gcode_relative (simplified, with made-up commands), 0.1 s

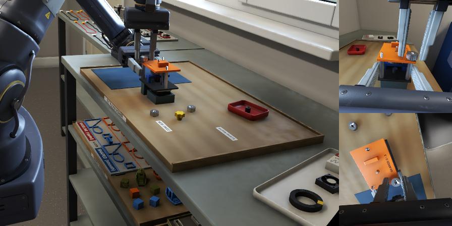R 483 112 124, 0 0 -100, -97 26 0, 27. L 510 116 80, -1 -99 -13, -100 1 0, 65. Camera 37 -844 405, 45 80 -39, 88 -46 8

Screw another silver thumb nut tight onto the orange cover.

T1 G91 G1 X-0.1 Y-0.5 Z7.3 A0.0 B0.0 C0.7 S34.0
T2 G91 G1 X0.0 Y0.0 Z0.0 A0.0 B0.0 C0.0 S55.4
